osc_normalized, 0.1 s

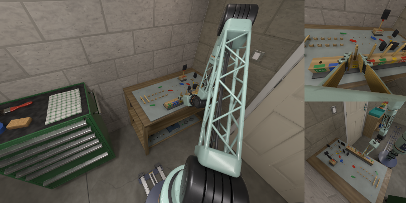R 662 -485 95, 80 -21 -57, -25 -97 0, 26. Base. Camera 52 171 860, 63 -34 -70, -48 -88 0

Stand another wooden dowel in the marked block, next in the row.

[-0.039, 0.012, 0.039, 0.000, 0.016, 0.000, 0.71, 0.000, 0.000, 0.000]
